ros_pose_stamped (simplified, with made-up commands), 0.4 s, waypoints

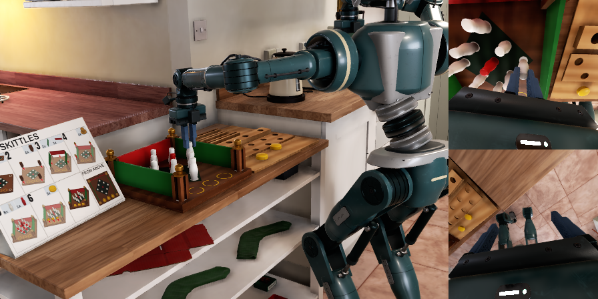R 389 -150 1048, 0 0 -100, 0 -100 0, 110. L 296 565 833, 0 0 -100, 19 -98 0, 15. Base. Camera -1144 1167 1295, 85 -43 -30, -46 -89 -4
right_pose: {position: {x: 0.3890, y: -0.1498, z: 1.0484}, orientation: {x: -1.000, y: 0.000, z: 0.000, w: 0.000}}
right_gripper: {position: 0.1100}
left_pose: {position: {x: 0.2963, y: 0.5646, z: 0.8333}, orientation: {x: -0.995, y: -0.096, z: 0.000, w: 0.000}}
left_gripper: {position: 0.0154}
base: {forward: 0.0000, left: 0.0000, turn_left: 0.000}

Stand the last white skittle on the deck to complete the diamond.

right_pose: {position: {x: 0.3890, y: -0.1499, z: 1.0485}, orientation: {x: -1.000, y: 0.000, z: 0.000, w: 0.000}}
left_pose: {position: {x: 0.2969, y: 0.5647, z: 0.8166}, orientation: {x: -0.996, y: -0.094, z: -0.001, w: 0.000}}
left_gripper: {position: 0.0097}
base: {forward: -0.0001, left: 0.0003, turn_left: 0.000}
